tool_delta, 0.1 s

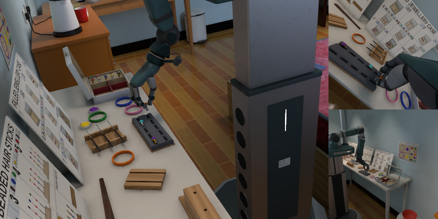R -136 542 1073, 0 100 0, -94 0 -34, 7, tips 15 36 124, 24 57 125, 7 59 125. Base. Camera 615, -7 47 88, 99 14 0

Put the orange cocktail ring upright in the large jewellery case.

R500500490500500500496t501502499i500499500m500499500 B500500500
